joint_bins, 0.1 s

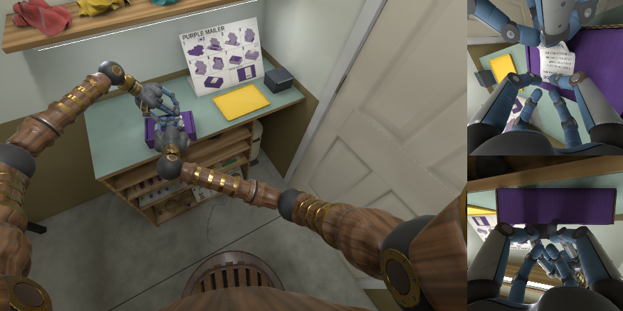R joints 8 27 -74 99 -34 -75 21, 708 177 967, 92 9 -38, 19 73 65, 25, tips 0 -30 176, 23 3 174, 1 14 170, -15 -2 171. L joints 43 67 -85 72 98 -70 -17, 807 176 953, 5 -57 -82, -77 50 -40, 27, tips 0 25 180, 22 0 179, 0 -22 179, -25 0 180. Torso joints 414. Base. Head -7 57. Camera 102 -6 1645, 54 -7 -84, -13 -99 0

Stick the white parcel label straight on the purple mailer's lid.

128 128 128 128 128 128 128 45 128 126 128 130 128 128 128 132 129 124 128 129 128 128 128 128 128 128 128 43 128 128 128 128 128 128 128 128 128 129 128 128 128 128 128 128 128 128
